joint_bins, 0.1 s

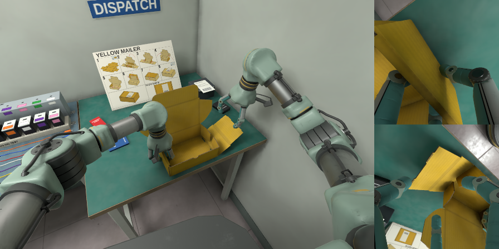R joints 55 43 -31 87 113 -138 -31, 565 -368 957, 15 9 -98, -28 96 4, 84, tips 0 -50 146, 43 25 147, -43 24 147. L joints 73 -3 -90 58 104 -96 10, 547 -69 822, 0 -4 -100, -16 99 -4, 5, tips 0 13 144, 5 -7 141, -6 -7 142. Torso joints 392. Base. Head -18 44. Camera 105 -28 1430, 68 -22 -70, -31 -95 0

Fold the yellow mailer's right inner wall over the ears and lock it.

129 125 131 117 117 131 119 150 128 128 128 128 128 128 128 128 128 128 128 128 128 128 128 128 0 128 128 128 128 128 128 128 128 128 128 128 128 128 128 128
